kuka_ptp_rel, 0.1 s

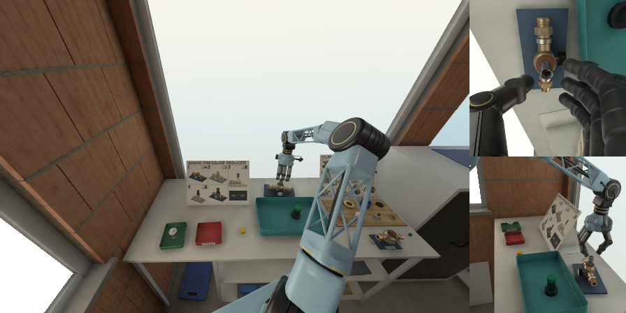R joints 60 48 40 83 -32 64 -157, 675 -430 166, -5 4 -100, -81 58 6, 40, tips 0 -33 176, 30 30 178, 0 30 178, -30 30 178. Torso joints 546. Camera 23 171 857, 78 -30 -55, -36 -93 0

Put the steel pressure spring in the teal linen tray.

PTP_REL {A1 -0.16, A2 0.59, A3 -0.38, A4 0.27, A5 -0.36, A6 -0.87, A7 0.21}
GRIP(39.4)
